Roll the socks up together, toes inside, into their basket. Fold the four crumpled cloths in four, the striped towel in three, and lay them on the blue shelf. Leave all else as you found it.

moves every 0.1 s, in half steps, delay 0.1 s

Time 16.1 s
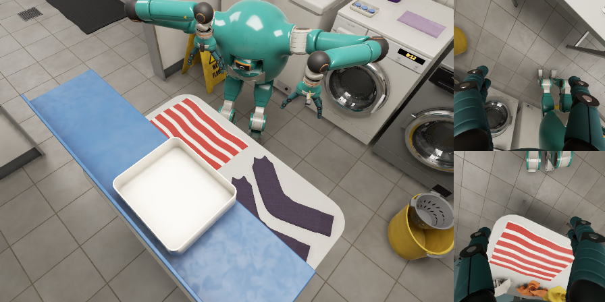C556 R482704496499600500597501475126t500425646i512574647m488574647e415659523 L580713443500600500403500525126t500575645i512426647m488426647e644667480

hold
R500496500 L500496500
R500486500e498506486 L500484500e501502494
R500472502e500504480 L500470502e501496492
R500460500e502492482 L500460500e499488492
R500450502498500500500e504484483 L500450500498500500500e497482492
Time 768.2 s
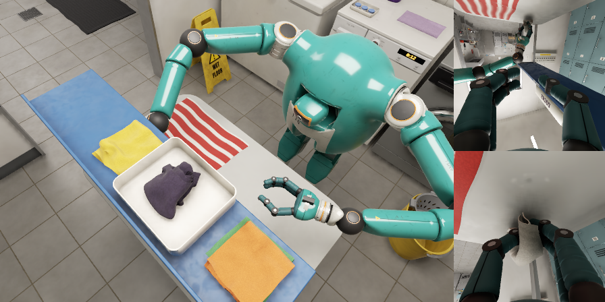C556 R423733397455589497495494400000t500491647i512507648m488509647e476650461 L534688341408510539461500408030t500524646i512477647m488477647e661672317

R536470500500498498500
R536468500500496498500
R538466498500492496500e502470516
R538462498502488496500
R540460498501484494500
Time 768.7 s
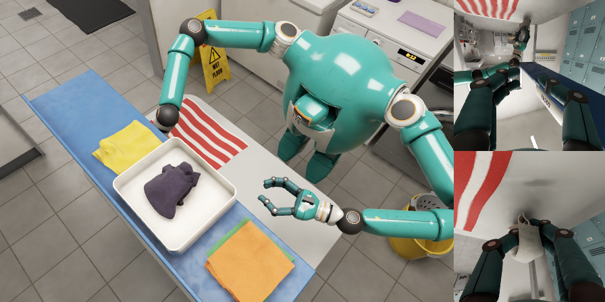C556 R433724397456590495498494400000t500491647i512507648m488509647e476643466 L534688341408510539461500408030t500524646i512477647m488477647e661672317

R542456495501484494500
R544456495501484494500
R544454493501484494500
R544452493499482494500
R545450491501482494500
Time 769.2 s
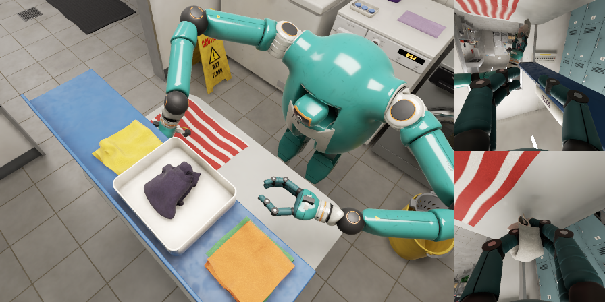C556 R445713395462592490512494401000t500491647i512507648m488509647e477637471 L534688341408510539461500408030t500524646i512477647m488477647e661672317

R545448489501482494500e509470507
R545446487501484494500
R547444487501484494500
R547446487501482494500
R545442485501482494500
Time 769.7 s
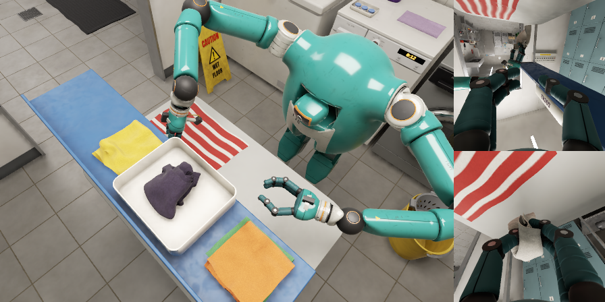C556 R457698392469594485528494404000t500491646i512507648m488509647e479630474 L534688341408510539461500408030t500524646i512477647m488477647e661672318

R544442483501484494500
R544442481501484492500
R544444481501482492500
R544444481501482494500e512474485
R544448481501484494500
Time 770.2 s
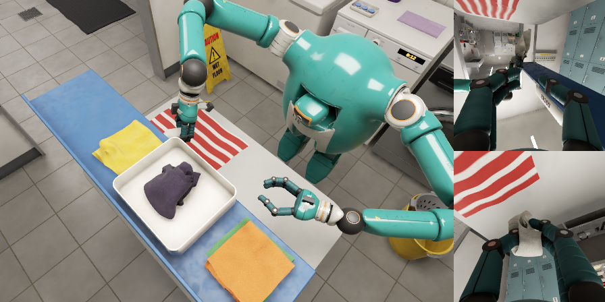C556 R469683387478596481543492410000t500491646i512507648m488509647e481624472 L534688341408510539461500408030t500524646i512477647m488477647e661672317

R544450479502486496500
R544452479502486496500
R542454477502486496500
R540456478502488498500
R540458480502490498500
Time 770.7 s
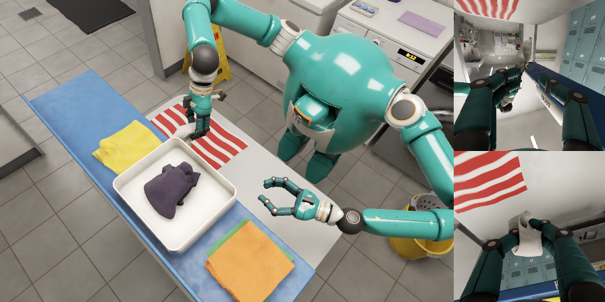C556 R481669381485597480554492417000t500491646i512507648m488509647e484619467 L534688341408510539461500408030t500524646i512477647m488477647e661672317

R538458480500490498500
R536462480500488496500e516480478
R534464480502490496500
R534466480502490498500
R532470480500490498500
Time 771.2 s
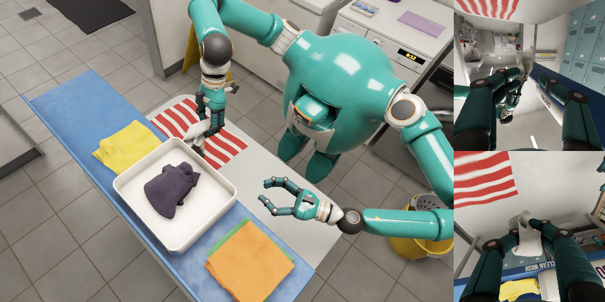C556 R491658376489597480562491422000t500491646i512507648m488509647e488614460 L534688341408510539461500408030t500524646i512477647m488477647e661672317

R530470481500492498500
R530472483502492498500
R528474483502492498500
R526474483500492498500
R526476483500492498500
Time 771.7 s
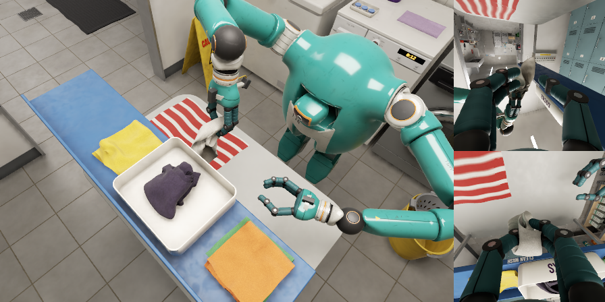C556 R499651371493598480568490427000t500491646i512507648m488509647e492611453 L534688341408510539461500408030t500524646i512477647m488477647e661672317

R526476483500492498500
R524478483500494500500
R521480486500494500500
Re513488493
R504496498
